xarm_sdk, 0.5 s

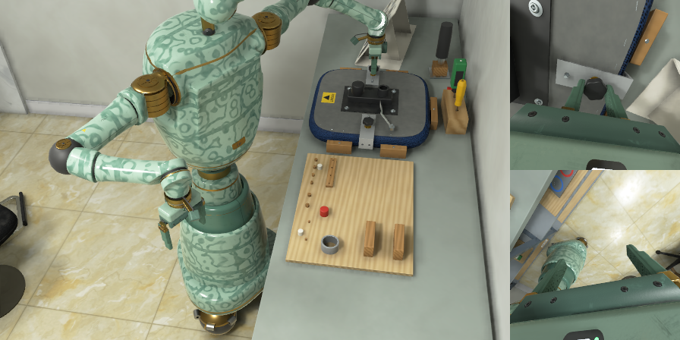R 358 -407 202, -1 0 -100, 0 -100 0, 110. L 179 733 95, 1 1 -100, -57 82 0, 37. Base. Camera 1296 -1010 1367, -55 51 -66, 72 69 -6
right.set_servo_cartesian([358.2, -407.0, 202.2, -179.9, 0.4, 0.2])
right.set_gripper_position(850)
left.set_servo_cartesian([178.9, 732.5, 95.2, -180.0, 0.6, -145.1])
left.set_gripper_position(284)
base.move(0.0, 0.0, 0.0)

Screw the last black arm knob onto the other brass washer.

right.set_servo_cartesian([358.4, -407.0, 202.1, -179.9, 0.4, 0.2])
left.set_servo_cartesian([177.6, 732.6, 92.8, -180.0, 0.5, -103.8])
left.set_gripper_position(388)
